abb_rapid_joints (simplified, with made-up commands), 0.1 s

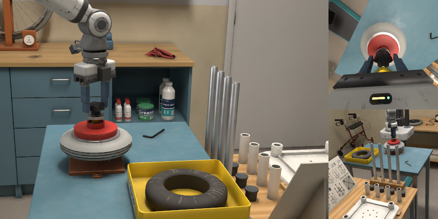R joints -26 26 97 0 57 74, 546 236 173, 0 1 -100, 74 67 0, 58. Torso joints 489. Base. Camera 511 -932 534, 18 94 -30, 98 -18 4
MoveAbsJ [-25.8,25.7,96.8,0.3,57.3,73.6], v10, fine, tool0;
g_MoveTo 58.0;
Set_torso [488.7];
Set_base [0.0,0.0,0.0];

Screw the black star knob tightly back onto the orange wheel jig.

MoveAbsJ [-25.8,25.4,97.2,0.1,56.9,43.2], v20, fine, tool0;
